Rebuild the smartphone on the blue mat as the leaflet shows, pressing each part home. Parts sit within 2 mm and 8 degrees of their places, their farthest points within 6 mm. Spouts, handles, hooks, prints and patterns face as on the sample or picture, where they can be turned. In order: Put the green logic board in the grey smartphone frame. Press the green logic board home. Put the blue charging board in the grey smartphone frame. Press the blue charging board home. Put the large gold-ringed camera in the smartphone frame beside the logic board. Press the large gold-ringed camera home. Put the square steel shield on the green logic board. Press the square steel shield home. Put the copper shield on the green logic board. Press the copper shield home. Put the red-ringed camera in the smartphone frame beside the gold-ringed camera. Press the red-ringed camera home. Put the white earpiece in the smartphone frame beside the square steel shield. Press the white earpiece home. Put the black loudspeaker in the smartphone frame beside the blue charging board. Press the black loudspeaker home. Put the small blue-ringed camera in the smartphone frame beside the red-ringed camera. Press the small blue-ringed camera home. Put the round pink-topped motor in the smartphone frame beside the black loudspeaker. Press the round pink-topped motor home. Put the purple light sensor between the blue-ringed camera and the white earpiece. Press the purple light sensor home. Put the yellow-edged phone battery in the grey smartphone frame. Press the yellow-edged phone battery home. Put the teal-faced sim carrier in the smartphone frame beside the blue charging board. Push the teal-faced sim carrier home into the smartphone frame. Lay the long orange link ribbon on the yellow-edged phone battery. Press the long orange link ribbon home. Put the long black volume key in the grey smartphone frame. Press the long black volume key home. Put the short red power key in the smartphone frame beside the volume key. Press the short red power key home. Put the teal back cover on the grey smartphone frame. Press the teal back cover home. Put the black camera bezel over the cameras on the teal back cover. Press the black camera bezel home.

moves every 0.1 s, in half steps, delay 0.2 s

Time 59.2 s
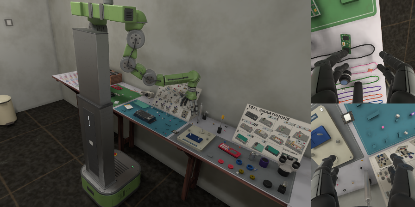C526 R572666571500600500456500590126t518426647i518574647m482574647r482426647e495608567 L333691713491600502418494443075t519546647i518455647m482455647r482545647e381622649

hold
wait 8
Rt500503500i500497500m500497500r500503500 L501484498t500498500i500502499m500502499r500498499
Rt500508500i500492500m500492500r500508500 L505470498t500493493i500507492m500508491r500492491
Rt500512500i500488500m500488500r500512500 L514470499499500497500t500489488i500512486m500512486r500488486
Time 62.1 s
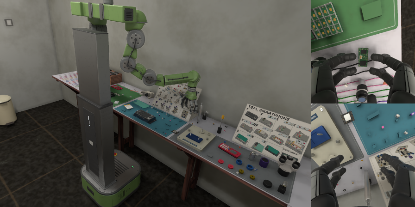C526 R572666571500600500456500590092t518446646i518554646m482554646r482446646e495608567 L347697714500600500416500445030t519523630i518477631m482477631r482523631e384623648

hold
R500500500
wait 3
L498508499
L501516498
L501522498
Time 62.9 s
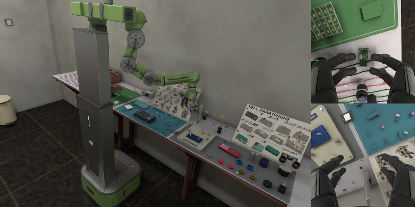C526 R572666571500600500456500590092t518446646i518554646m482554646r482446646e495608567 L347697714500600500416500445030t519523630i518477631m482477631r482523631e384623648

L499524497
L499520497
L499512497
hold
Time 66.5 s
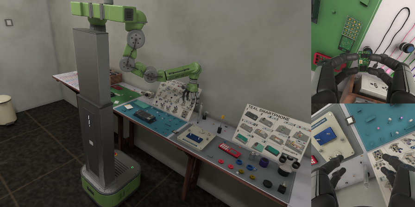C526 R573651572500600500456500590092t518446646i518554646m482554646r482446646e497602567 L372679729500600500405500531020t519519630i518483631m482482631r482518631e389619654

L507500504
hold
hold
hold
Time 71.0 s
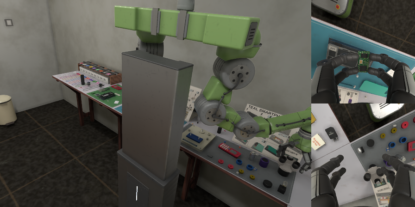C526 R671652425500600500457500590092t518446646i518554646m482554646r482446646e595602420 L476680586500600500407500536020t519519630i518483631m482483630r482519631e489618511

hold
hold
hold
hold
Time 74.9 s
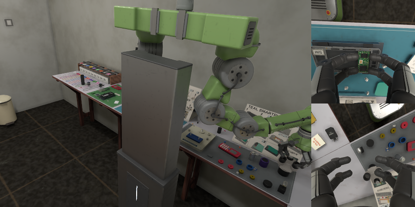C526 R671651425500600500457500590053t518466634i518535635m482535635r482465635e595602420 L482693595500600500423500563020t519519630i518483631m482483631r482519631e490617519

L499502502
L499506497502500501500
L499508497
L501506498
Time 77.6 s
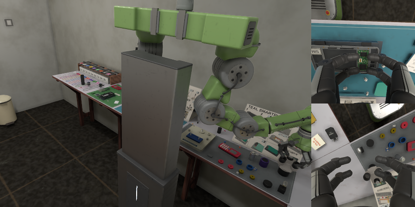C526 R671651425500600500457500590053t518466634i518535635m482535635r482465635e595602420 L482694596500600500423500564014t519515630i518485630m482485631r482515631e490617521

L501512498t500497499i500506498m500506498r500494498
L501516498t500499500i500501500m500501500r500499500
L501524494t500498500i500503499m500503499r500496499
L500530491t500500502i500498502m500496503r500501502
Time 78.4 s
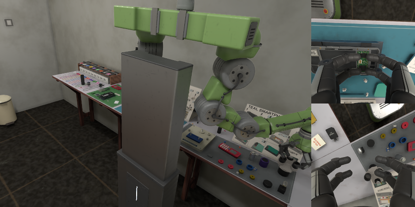C526 R671651424500600501457499590053t518466634i518535635m482535635r482465635e595602421 L482695596500600502423499564010t519514629i518487628m482489628r482513629e490617521

L501526489t500504503i500494504m500490505r500506503
L499496488t500505504i500493505m500489506
L494460481t500506504i500492505m500488506r500507503
L469438461i500494503m500494502r500506502
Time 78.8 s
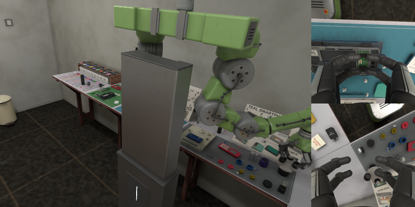C526 R671651425500600500457500590053t518466634i518535635m482535635r482465635e595602421 L482695596500600501423499564011t519514629i518487629m482487628r482514630e490617521

L443430433t500500499i500500499m500502498r500500499
L426442409t500498498i500503498m500505498r500498499
L424450408m500504498
L432462419i500502498r500498499
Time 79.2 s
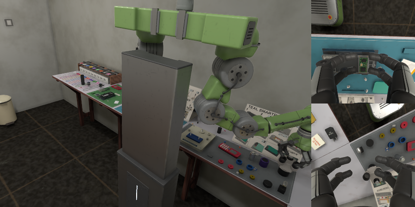C526 R671651426500600500457500590053t518466634i518535635m482535635r482465635e595602421 L475684587500600500423500564022t519519632i518480633m482480632r482519632e489619512

L443474436i500501499m500501499
L456484454
L469488468
L484494483
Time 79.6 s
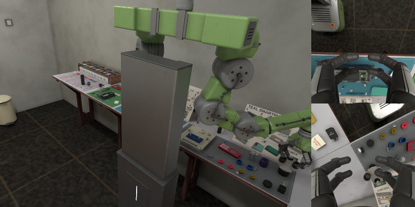C526 R671651425500600500457500590053t518466634i518535635m482535635r482465635e595602420 L462677571500600501423500564018t519517631i518483631m482483631r482517631e488619500

L493498492
hold
hold
B499500500
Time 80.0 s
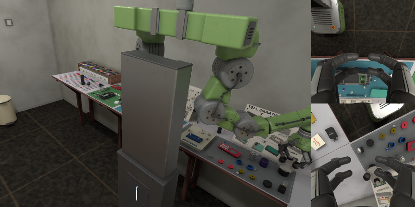C526 R671651425500600500457500590053t518466634i518535635m482535635r482465635e595602421 L459676568500600500423500564018t519517631i518483631m482483631r482517631e488619497

B491504501
B479509502
B471513503
B474511503
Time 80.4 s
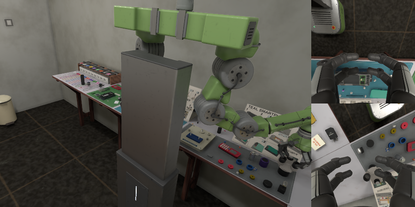C526 R670652425500600500457500590053t518466634i518535635m482535635r482465635e594602420 L458676568500600500423500564018t519517631i518483631m482483631r482517631e487619497

B485507502
hold
hold
hold
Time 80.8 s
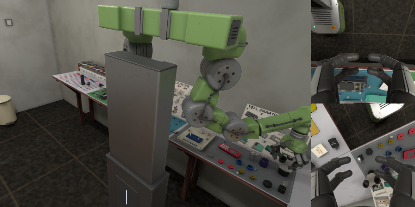C526 R658649420501600501456500590053t518466634i518535635m482535635r482465635e584602416 L445676561501600501423501563018t519517631i518483631m482483631r482517631e477619491

L510498503
hold
hold
hold
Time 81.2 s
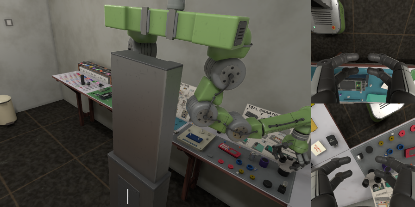C526 R662652423500600500456500590053t518466634i518535635m482535635r482465635e585602416 L449676564499600500423500564018t519517631i518483631m482483631r482517631e478619492

hold
hold
hold
R503516515t500505496i500495496m500495496r500505496
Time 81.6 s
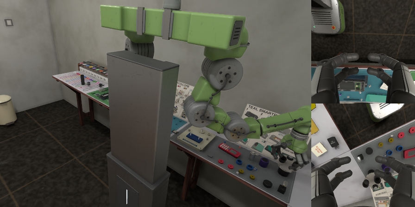C526 R660651421500600500456500590053t518466634i518535635m482535635r482465635e585602416 L447676562500600500423500563018t519517631i518483631m482483631r482517631e477619492

R500528530t500511496i500489496m500489496r500511496
R500546552503498495500t500511497i500489497m500489497r500511497
R502560569506496489500i500491499m500491499r500509499
R501576584509494482500
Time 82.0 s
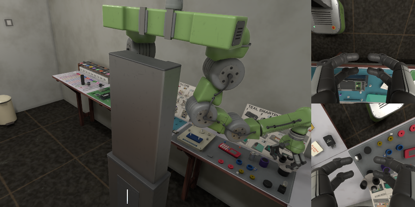C526 R661655426500600500456500590039t518473631i518528631m482528631r482472631e585604417 L448676563500600500423500564018t519517631i518483631m482483631r482517631e477619492

R501584591511492479500t500502500
R502588594513492475500
R504584590513492475500
R501578580513494480500
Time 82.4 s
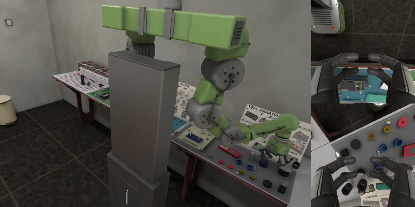C526 R662671443511599506452500588027t518478631i518522631m482522631r482478631e581612420 L448676563500600500423500564018t519517631i518483631m482483631r482517631e477619492

R500566564510496485500
R501552546507498490500
R502540530506498494500
R501526514
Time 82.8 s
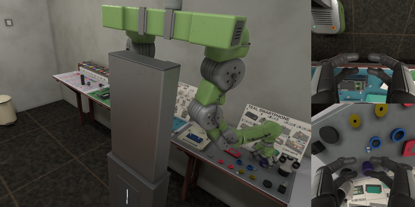C526 R662686459522597513449500586027t518479631i518521631m482521631r482479631e577618422 L448676563500600500423500564018t519517631i518483631m482483631r482517631e477619492

R500514504
R498508499
hold
R499502497
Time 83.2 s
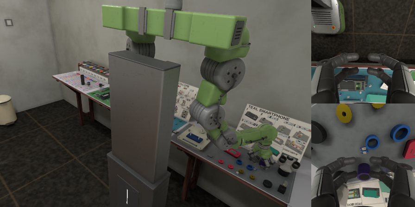C526 R663691462524596515448500585027t518479631i518521631m482521631r482479631e578619423 L448676563500600500423500564018t519517631i518483631m482483631r482517631e477619492

hold
hold
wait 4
R501512503501502498500
R502524508502504496500
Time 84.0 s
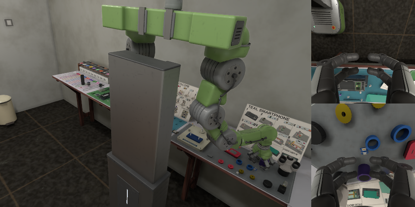C526 R663692462524596515448500585027t518479631i518521631m482521631r482479631e578620422 L448676563500600500423500564018t519517631i518483631m482483631r482517631e477619492

R502536508502504496500
R503536504
R500532500
R499520497
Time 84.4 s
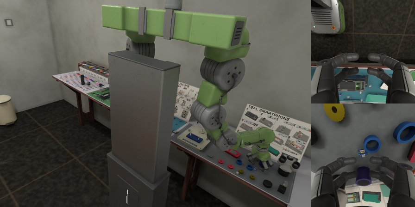C526 R663697464526595515450500587027t518479631i518521631m482521631r482479631e578620423 L448676563500600500423500564018t519517631i518483631m482483631r482517631e477619492

R499508497
R497504496
hold
L499498497
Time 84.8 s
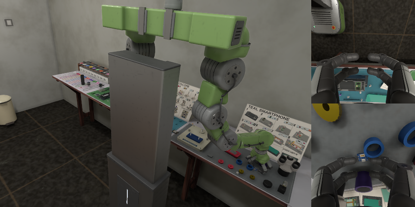C526 R664700464526595515450500587026t518479631i518521630m482521631r482479631e579621423 L448676563500600500423500564018t519517631i518483631m482483631r482517631e477619492

Rt500501500i500498500m500497500r500503500
Rt500503500i500495500m500495500r500505500
R497506496m500495500r500505500
Rt500503501i500496501m500495500r500505500
Rt500503501i500496501m500495500r500505500
Ri500496501m500495500r500505500
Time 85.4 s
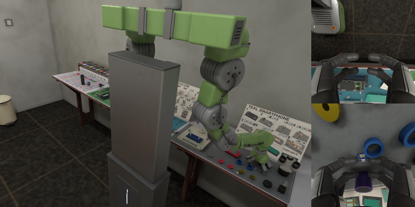C526 R664701464526595515450500587021t518481630i518518630m482518631r482482631e579621424 L448676563500600500423500564018t519517631i518483631m482483631r482517631e477619492

Rt500503501i500496501m500495500r500505500
Rt500499500i500499500m500499499r500501499
Rt500501499i500496498m500497498r500503498
Rt500503497i500493496m500495496r500505496
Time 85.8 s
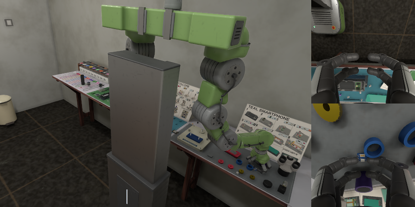C526 R664700464526595515450500587016t518483631i518516631m482512631r482488631e579621424 L447676563500600500423500564018t519517631i518483631m482483631r482517631e477619492

Rt500505498i500492496m500494496r500506496
Rt500506498i500491496m500494497r500506497
Ri500491497
hold
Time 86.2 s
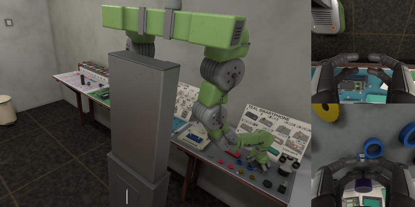C526 R664701464526595515450500587016t518483630i518515630m482508628r482492628e579621424 L448676563500600500423500564018t519517631i518483631m482483631r482517631e477619492

hold
R497500496m500498500r500502500
R497496496t500505498i500492497m500499500r500501500
R497488496
R497478496t500503499i500495498m500501501r500499501
R498466495t500502499i500496498m500502501r500498501
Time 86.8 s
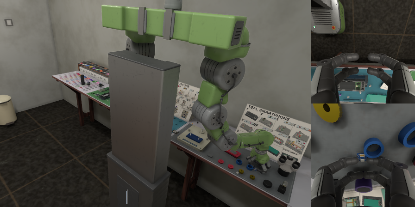C526 R664700464526595515450500587016t518483630i518515631m482507628r482493628e579621423 L448676563500600500423500564018t519517631i518483631m482483631r482517631e477619492

R501454489
R501436476500504500500
R503420461500510500500
R502414445500534500500
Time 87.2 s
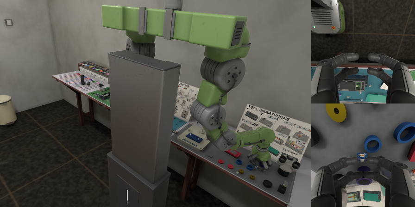C526 R663694463526595515450500587016t518483631i518515631m482508629r482492629e577620422 L448676563500600500423500564018t519517631i518483631m482483631r482517631e477619492

R501418435500558500500t500503499i500495498
R498428436499570502500t500505498i500493497m500498499r500502499
R499442443499568502500m500497499r500503499
R505460448497560501500t500506498i500492497
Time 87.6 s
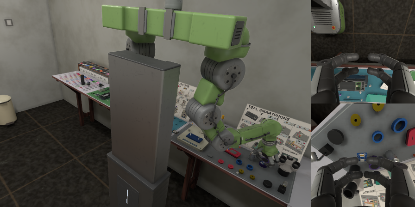C526 R664678452530595510470500595016t518483631i518515631m482508629r482492629e573619420 L448676563500600500423500564018t519517631i518483631m482483631r482517631e477619492

R510476451498552499500e509490500
R523494449500548500500i500492496e521492502
R533510443500548500500t500504498i500493497m500500501r500500501e532494503
R534516448499538502500i500494497
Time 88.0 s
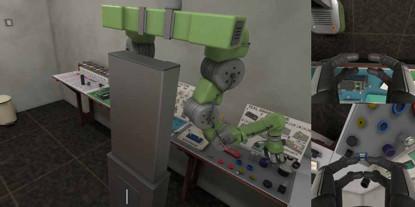C526 R665669441531595496512500599016t518483631i518515632m482507628r482493628e573617419 L448676563500600500423500564018t519517631i518483631m482483631r482517631e477619492

R530514457498526499500
R516508474
R503504490500504500500
hold
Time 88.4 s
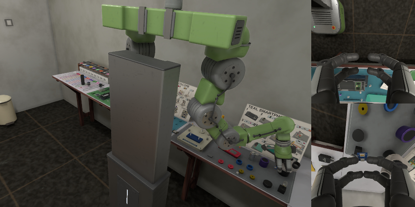C526 R671671431528595488539500592015t518483632i518515632m482507629r482493629e579616420 L448676563500600500423500564018t519517631i518483631m482483631r482517631e477619492

R498498499
R498498499
B500502500
B500506500
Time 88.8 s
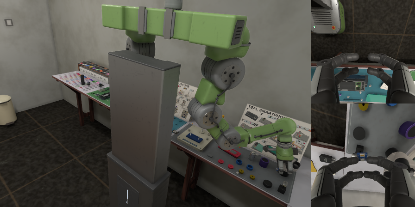C526 R672672430528595487540500592015t518483632i518515632m482507630r482493630e580616419 L448676563500600500423500564018t519517631i518483631m482483631r482517631e477619492

B500511500
B501516500
B501521500
B501525500
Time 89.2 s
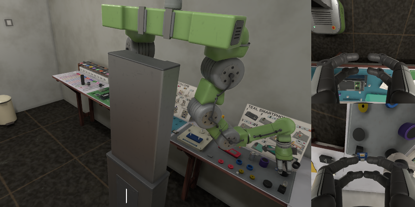C526 R671672431527595488540500592015t518483632i518515632m482507630r482493630e578616421 L447676564500600500423500564018t519517631i518483631m482483631r482517631e476619493

B501529500
B502533501
B502538501
B502542500
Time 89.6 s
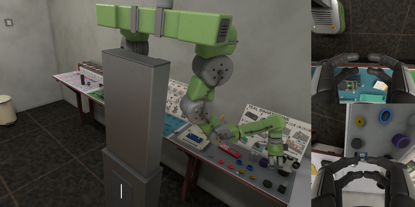C526 R663672438528595488540500592015t518483632i518515632m482507630r482493630e571616427 L439676570500600500423500564018t519517631i518483631m482483631r482517631e469619500

B503546500
B503549500
B503552501
B502555500
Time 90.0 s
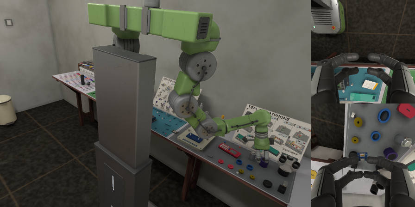C526 R651672449527595488540500592015t518483632i518515632m482507630r482493630e559616439 L427676582500600500423500563018t519517631i518483631m482483631r482517631e456619511

B503558501
B503561500
B503563501
B503566500
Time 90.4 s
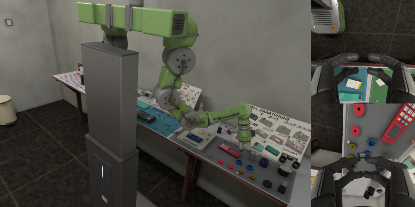C526 R635672465528595488540500592015t518483632i518515632m482507630r482493630e542616454 L410676597500600500423500563018t519517631i518483631m482483631r482517631e440619526

B504567501
B504569500
B504570501
B503571500
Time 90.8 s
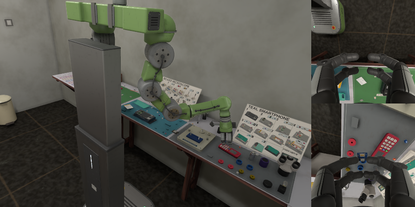C526 R615672483528595488540500592015t518483632i518515632m482507630r482493630e523616473 L390676615500600500423500563018t519517631i518483631m482483631r482517631e420619545

B503572501
B503572500
B504573501
B504571500
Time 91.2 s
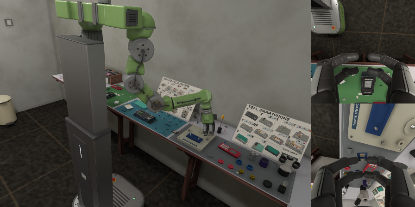C526 R594672504528595488540500592015t518483632i518515632m482507630r482493630e501616492 L369676635500600500422500563018t519517631i518483631m482483631r482517631e399619564

B504571501
B504571500
B504570501
B503568500
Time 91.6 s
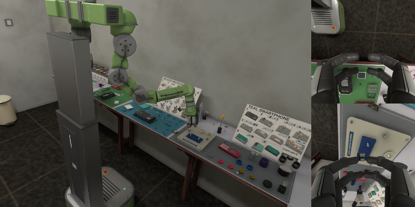C526 R572671524528595488540500592015t518483632i518515632m482507630r482493630e480616513 L346676655500600500422500563018t519517631i518483631m482483631r482517631e377619584

B503566501
B503564500
B503561501
B503559500
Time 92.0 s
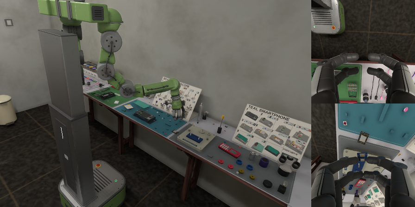C526 R551671543528595488539500592015t518483632i518515632m482507630r482493630e459616532 L325676674500600500422500563018t519517631i518483631m482483631r482517631e356619603

B503556500
B503554500
B503551501
B502547501
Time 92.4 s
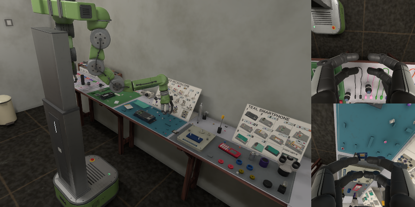C526 R533671560528595488539500592015t518483632i518515632m482507630r482493630e441616548 L307676691500600500422500563018t519517631i518483631m482483631r482517631e338619620

B502542500
B502539500
B502535500
B501530500
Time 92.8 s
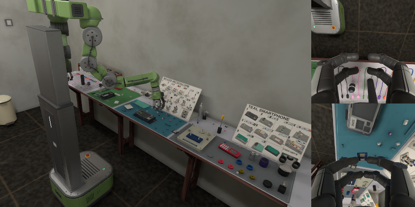C526 R518671574528595488539500592015t518483632i518515632m482507630r482493630e426616562 L292676704500600500422500563018t519517631i518483631m482483631r482517631e323619633

B501526500
B501522500
B501517500
B501512500
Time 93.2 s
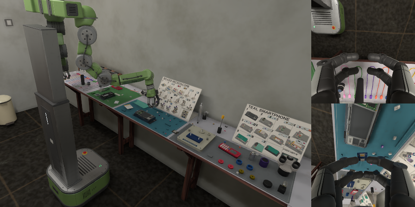C526 R509671582528595488539500592015t518483632i518515632m482507630r482493630e417616570 L283676712500600500422500563018t519517631i518483631m482483631r482517631e314619642

B501508500
hold
hold
hold
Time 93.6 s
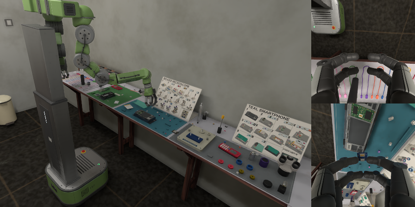C526 R504671586528595488539500592015t518483632i518515632m482507630r482493630e413616574 L279676716500600500422500563018t519517631i518483631m482483631r482517631e309619646

hold
hold
hold
R500510491
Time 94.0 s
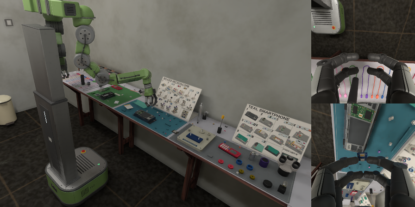C526 R505672586528595488539500592015t518483632i518515632m482507630r482493630e413616575 L279676716500600500422500563018t519517631i518483631m482483631r482517631e309619646

R502524479500502500500
R505540464500516500500
R509552457500530500500
R508558459501538498500
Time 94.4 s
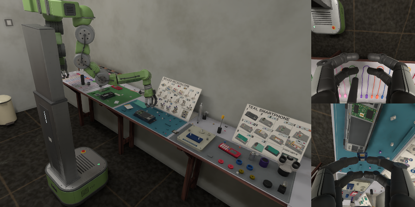C526 R505674584528595488539500592015t518483632i518515632m482507630r482493630e413617574 L279676716500600500422500563018t519517631i518483631m482483631r482517631e309619646

R507556465501538498500
R502548474501528498500
R501536485500514500500i500493496m500499499r500501499
R499524493
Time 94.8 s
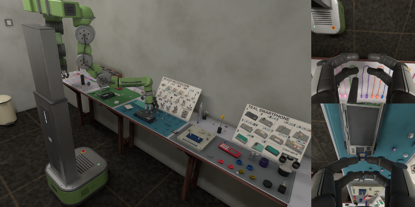C526 R507685576524595482560500580015t518483632i518515632m482507630r482493630e416618574 L279676716500600500422500563018t519517631i518483631m482483631r482517631e309619646

R499512497t500503498m500500499r500500499
R499508497
R499504497i500494497
R498502499
